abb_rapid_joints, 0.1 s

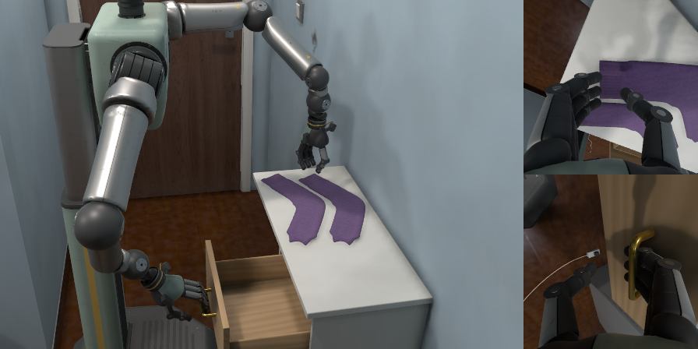R joints -21 58 -79 104 55 -20 47, 184 -299 693, 64 6 -77, 76 6 64, 40, tips 0 -30 145, 23 28 147, 0 28 146, -23 28 147. L joints 93 19 -126 77 -57 10 -86, 591 157 876, 0 1 -100, 55 -83 0, 27, tips 0 23 145, 23 -21 146, 0 -21 146, -23 -21 146. Torso joints 815. Base. Camera 193 -1502 1805, 12 86 -50, 99 -12 3
T_ROB_R: MoveAbsJ [-21.2,58.3,-78.9,104.5,55.5,-20.1,46.6], vmax, fine, tool0;
T_ROB_R: g_MoveTo 40.1;
T_ROB_R: Set_thumb [0.0,-29.9,144.5];
T_ROB_R: Set_index [23.0,27.8,146.5];
T_ROB_R: Set_middle [0.0,27.9,146.3];
T_ROB_R: Set_ring [-23.0,28.1,146.5];
T_ROB_L: MoveAbsJ [93.4,18.9,-125.6,77.1,-56.9,10.0,-86.2], vmax, fine, tool0;
T_ROB_L: g_MoveTo 27.0;
T_ROB_L: Set_thumb [0.0,23.4,145.1];
T_ROB_L: Set_index [23.0,-21.3,146.3];
T_ROB_L: Set_middle [0.0,-21.3,146.3];
T_ROB_L: Set_ring [-23.0,-21.3,146.3];
Set_torso [815.1];
Set_base [0.0,0.0,0.0];

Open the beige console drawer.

T_ROB_R: MoveAbsJ [-22.1,58.0,-79.2,103.9,56.5,-19.2,46.4], vmax, fine, tool0;
T_ROB_R: g_MoveTo 36.6;
T_ROB_R: Set_thumb [0.0,-29.9,144.6];
T_ROB_R: Set_index [23.0,25.9,146.0];
T_ROB_R: Set_middle [0.0,25.2,145.9];
T_ROB_R: Set_ring [-23.0,24.3,145.8];
T_ROB_L: MoveAbsJ [93.4,18.9,-125.6,77.1,-56.9,9.9,-86.2], vmax, fine, tool0;
T_ROB_L: g_MoveTo 27.2;
T_ROB_L: Set_thumb [0.0,23.3,145.1];
T_ROB_L: Set_index [23.0,-21.5,146.2];
T_ROB_L: Set_middle [0.0,-21.5,146.2];
T_ROB_L: Set_ring [-23.0,-21.5,146.2];
Set_base [0.0,-0.2,0.0];
